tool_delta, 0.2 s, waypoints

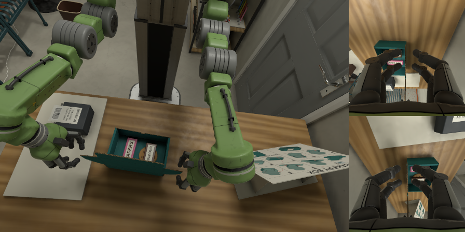R -238 594 142, 21 98 -1, 14 -2 99, 24, tips 18 -20 147, 18 20 147, -18 20 147, -18 -20 146. L 116 593 91, -20 98 4, -14 2 -99, 23, tips 18 20 146, 18 -20 146, -18 -20 147, -18 20 146. Base. Camera 1637, 12 89 44, 99 -13 0

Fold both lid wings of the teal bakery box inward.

R488499513500500500491t500505500i500495500m500495500r500505500 L489499513500500499491t500495500i500505500m500505500r500496500 B500500500
